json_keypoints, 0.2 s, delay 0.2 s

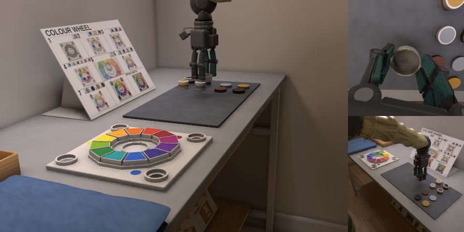R 749 -500 91, 1 -1 -100, -12 -99 1, 54. Camera 143 639 343, 52 -80 -30, -85 -53 -3
{"arm": {"points": [748.6, -499.0, 211.3, 753.5, -463.3, 91.0, 745.0, -536.8, 91.6]}}

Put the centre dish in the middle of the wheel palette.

{"arm": {"points": [727.7, -379.8, 211.2, 732.1, -345.4, 91.2, 724.1, -414.2, 91.2]}}
